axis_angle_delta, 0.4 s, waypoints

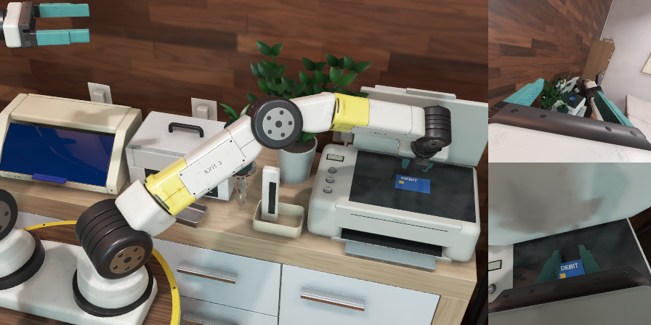R 596 -739 161, 56 1 -83, 1 -100 -1, 40. L 339 -21 583, 46 -89 -7, -89 -46 1, 110. Camera -625 -612 1103, 75 20 -63, 26 -97 0

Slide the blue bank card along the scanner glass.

right position: 0.4 0.1 -0.2; rotation: -0.48 -0.80 -0.36 0.3
left position: 0.0 0.0 0.0; rotation: -0.67 -0.74 -0.06 0.1
